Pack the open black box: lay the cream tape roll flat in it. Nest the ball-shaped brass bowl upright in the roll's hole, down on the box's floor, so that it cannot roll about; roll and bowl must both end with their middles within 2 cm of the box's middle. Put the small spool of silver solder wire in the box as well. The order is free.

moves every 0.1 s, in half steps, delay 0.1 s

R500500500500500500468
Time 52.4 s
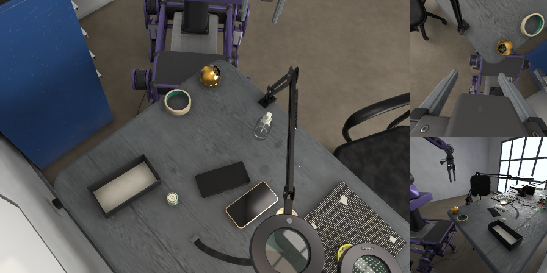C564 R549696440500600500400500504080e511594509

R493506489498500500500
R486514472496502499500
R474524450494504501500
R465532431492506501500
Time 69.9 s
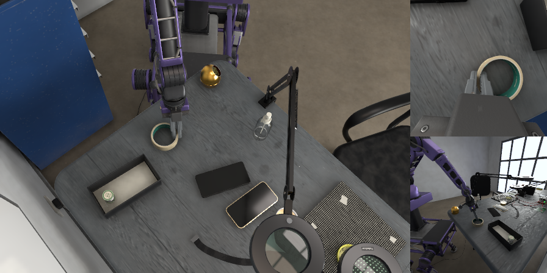C564 R493762376506596471402500481006e480633449

R500488500
R500470500
R497452496
R491442489
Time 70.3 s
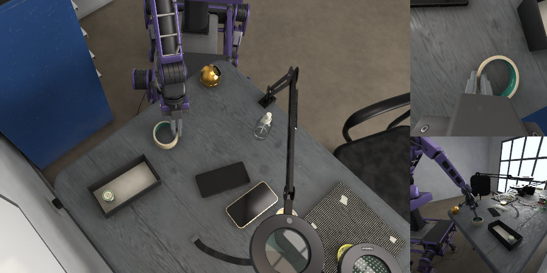C564 R492756375506596471402500481005e479630451

R482444471
R469456447
R455472427
R452486419
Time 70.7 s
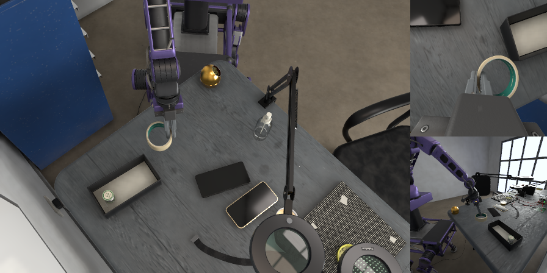C564 R486747365506596472402500481005e475632452

R449494414500502500500
R447500412
R451502415
R454500419
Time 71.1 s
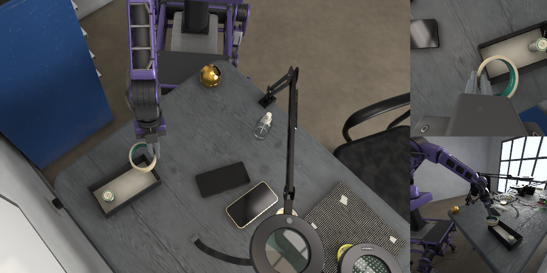C564 R475746346506596472402501481005e472648443

R461500432498502502500
R472500452
R482500469
R492498487
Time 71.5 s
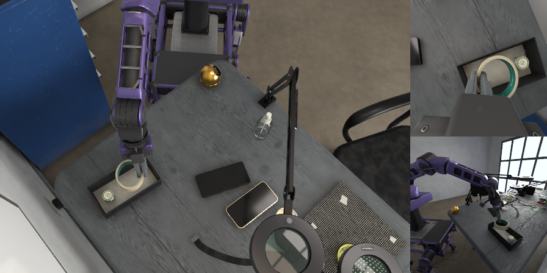C564 R469746335506596472402500482005e474663437

hold
R498498500
hold
hold
R500520498
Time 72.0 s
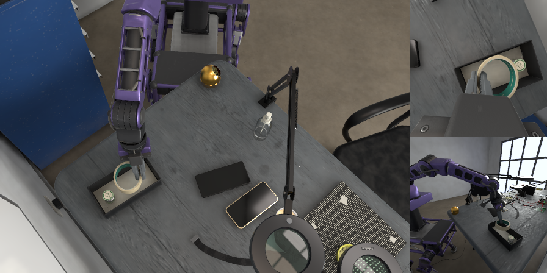C564 R468746334505596471402500482005e474663437

R501542496
R500554498
R500550498
R500546500
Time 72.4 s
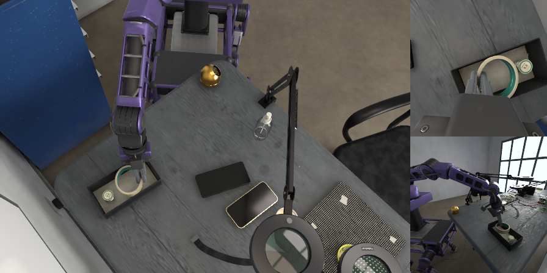C564 R468755334505596471402500482005e475670436

R502538500
R500518500
hold
hold
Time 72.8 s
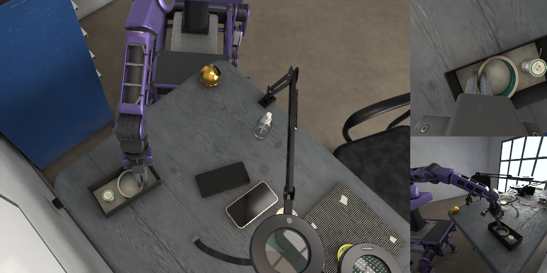C564 R468761334505596471402500482005e475673435

R500502500500500500537
hold
hold
hold
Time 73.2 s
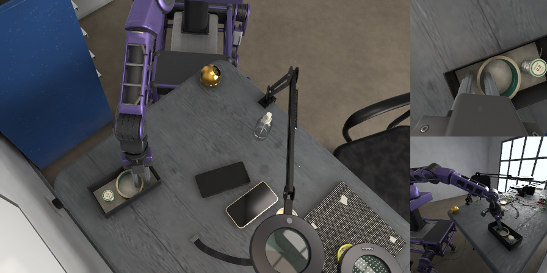C564 R468761334505596471402500482037e475673435

hold
hold
R500486502
R499466504
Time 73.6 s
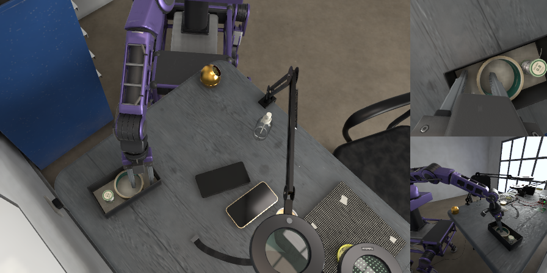C564 R468761334505596471402500482042e475673435

R499446508
R500436512500504500500e486444516
R510438528500514500500
R526448548498528500500
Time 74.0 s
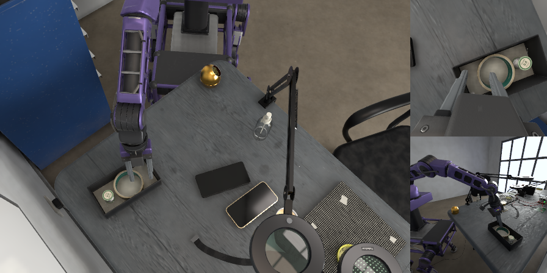C564 R469749336504595471401500485042e473664438

R539464570498540500500
R549476585498550500500
R554484594498556500500
R556488596498558500500
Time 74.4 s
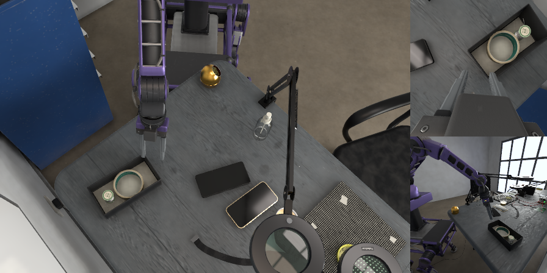C564 R479742355493595469403500522042e483633448

R554488596498558500500
R556488594498558502500
R556488594500560502500
R558488595500560502500
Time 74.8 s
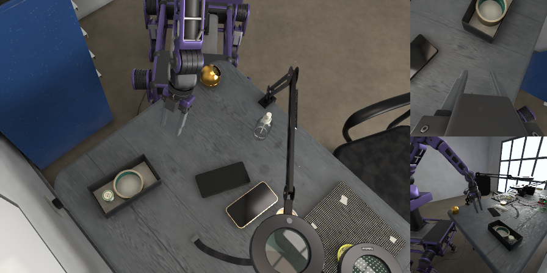C564 R491739376479594473422501562042e506618457

R556488596500560502500
R559488599500560502500
R558488597500560502500
R558488597499560504500
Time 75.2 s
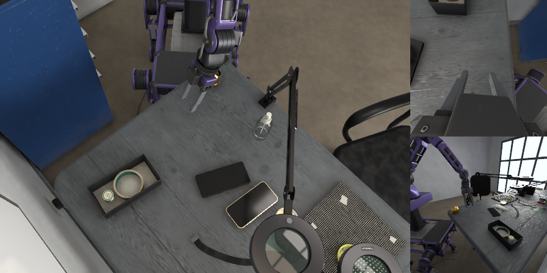C564 R501737395470594482451501587042e520613464

R558488597501560504500e545484542
R559488599501560504500
R556488596502560502500
R554490590502556502500
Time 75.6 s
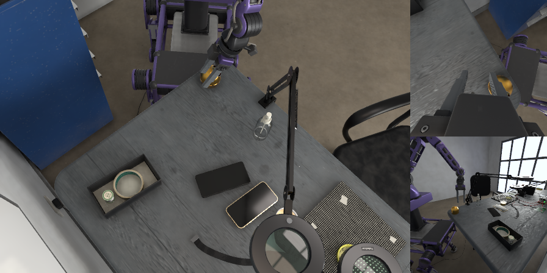C564 R513734416463593497494501600042e530609474

R544492575502546502500
R533492555502534502500
R519496535502522500500
R510498515
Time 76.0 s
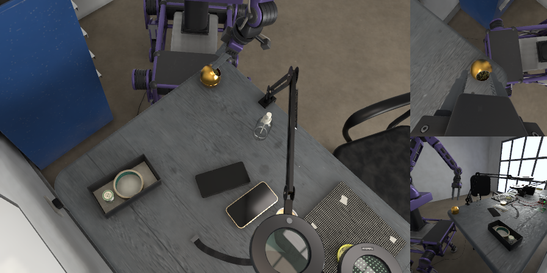C564 R522732431462592510527500596042e535607481

hold
hold
hold
R496522501500500500538
R494546503
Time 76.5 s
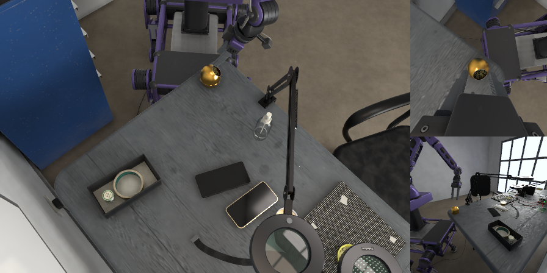C564 R522732432463592511528500596042e535607480

R492562503
R489568505
R487568504
R490562503
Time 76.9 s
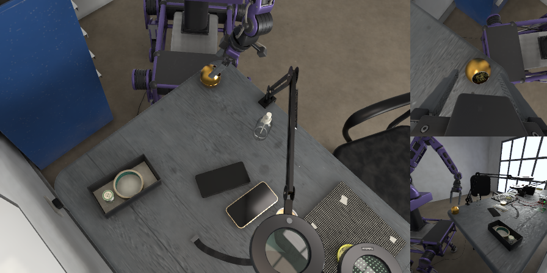C564 R521744432463592511528500596080e539613474

R492550501
R494538501
R496522499
R500506500
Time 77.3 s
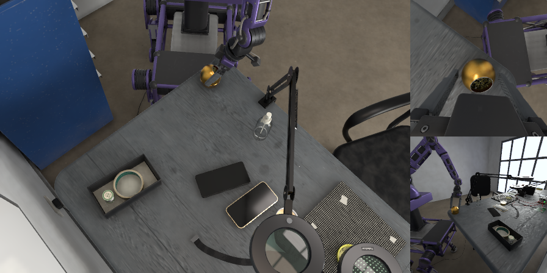C564 R518756433463592511528500596080e543620467

hold
hold
R500500500500500500460
R500500500500500500460
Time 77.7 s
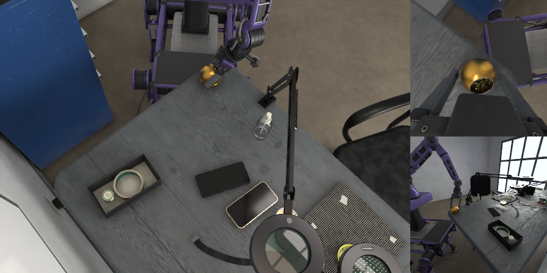C564 R519756433463592511528500596079e543620467

R500500500500500500460
R500500500500500500490
R500496500500500500490
R500476500500500500490
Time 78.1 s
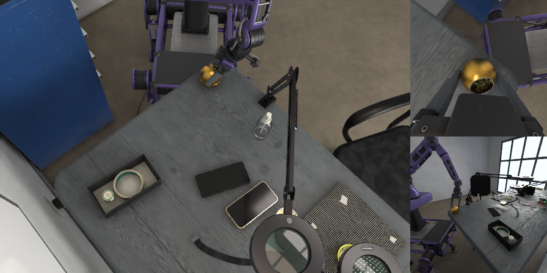C564 R519756433463592511528500596069e543620467

R498454498500498500500
R491442489500494500500
R483440474500486500500
R467450445500474502500
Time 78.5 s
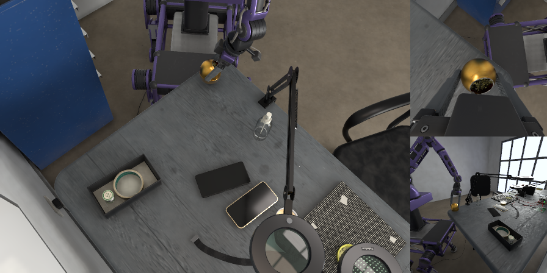C564 R517746431463592509524500597069e540614472

R452464421502462502500
R444482410502454500500e461502473
R438494403500450500500e460508464
R440500403498450500500e463512463
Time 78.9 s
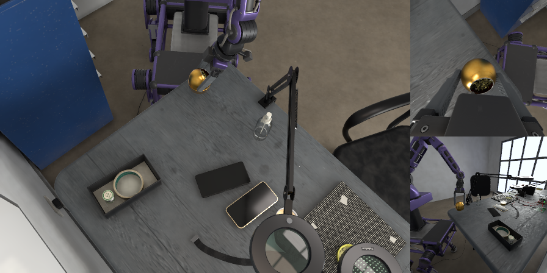C564 R505740411462592497490499600069e530613469

R441500399498448502500e457516462
R441500401500450502500e451518463
R440500403500450500500
R440500403500450500500
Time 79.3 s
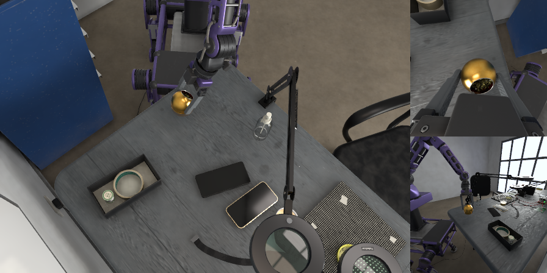C564 R492740389465592482453499588069e519617460

R442500403498452500500
R442502403498452500500
R440502405500450500500
R442502405500450498500
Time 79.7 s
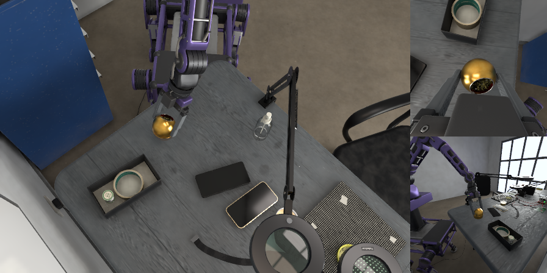C564 R480740368474592471425499566069e502623452

R442500403500452498500
R442500403500452500500
R446502408498452500500
R447502412498454500500
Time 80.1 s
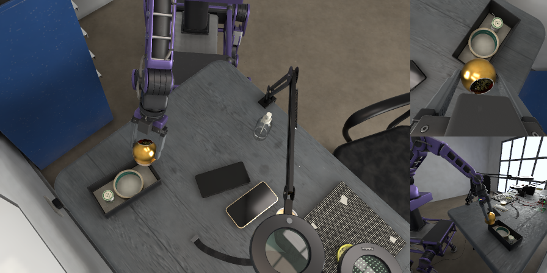C564 R467740347486592464406499534069e481637446

R452500419498458500500
R462500436500466500500
R473502458500478500500
R487500476498488500500
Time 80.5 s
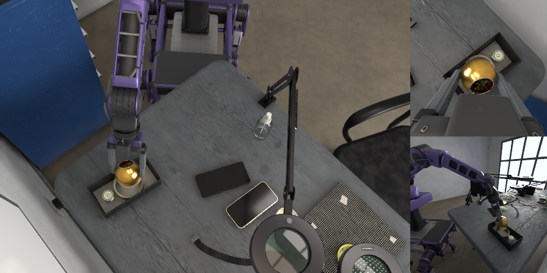C564 R459740333496592462400500510069e472655441

hold
hold
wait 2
R500500500
R500512500
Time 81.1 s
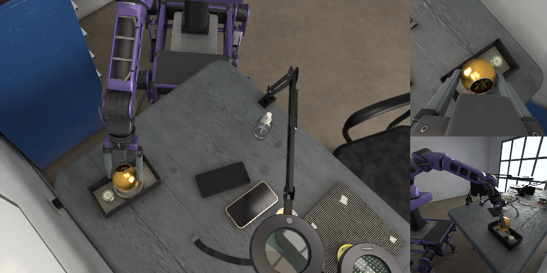C564 R458740332497592461400500508069e471656440

R502530500
R502546500
R502552502
R500550502
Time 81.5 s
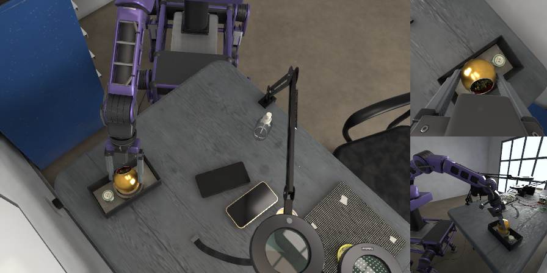C564 R458747332497592461400500508069e471661439

R500542500
R500528500
hold
hold
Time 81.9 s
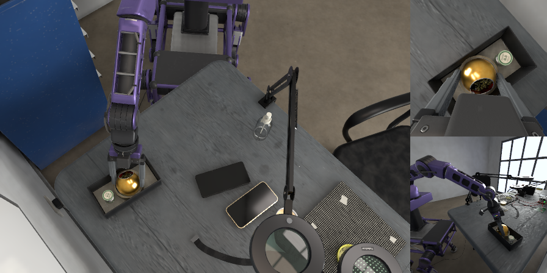C564 R458755332497592461400500508069e471664438

R500504500502500500511
hold
hold
hold
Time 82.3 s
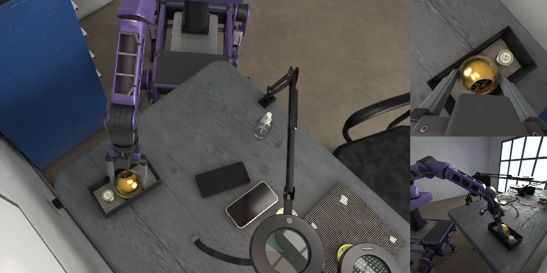C564 R459755332497592461400500508080e471665438

R500490502
R499470504
R498446512e490456515
R501426522502500500500e489436525
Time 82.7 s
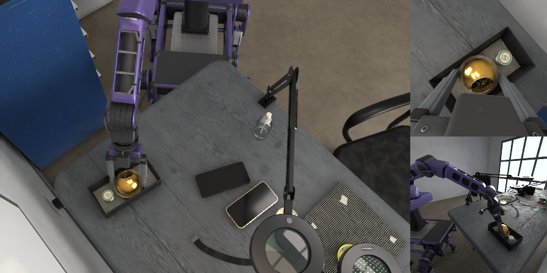C564 R458752333497592461400500508080e471663439

R503420535504500501500
R504426543506500499500
R504440545506500499500
R503456537506500499500
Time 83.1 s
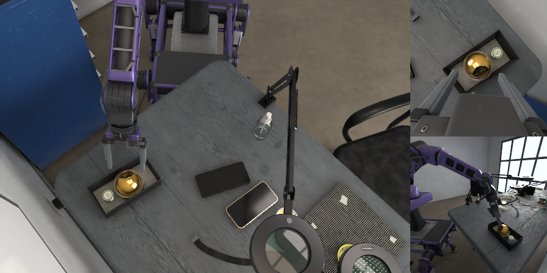C564 R459736339497593463400500508080e469647445

R503474523
hold
hold
hold
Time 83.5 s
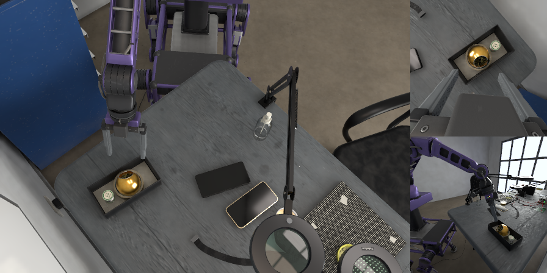C564 R460730345497594466400500508080e469640449

hold
R500500500
hold
hold
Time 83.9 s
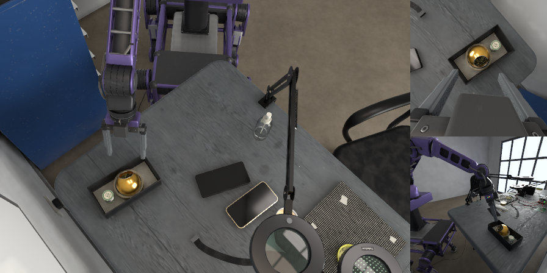C564 R460730345497594466400500508080e469640449

hold
hold
hold
hold
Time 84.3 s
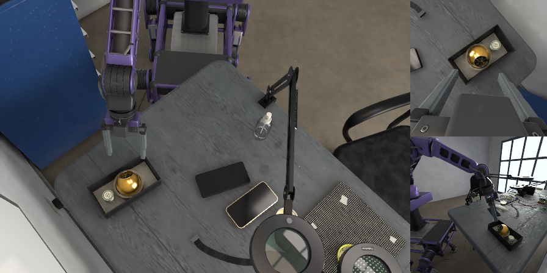C564 R459730345497594466400500508080e469640449

done
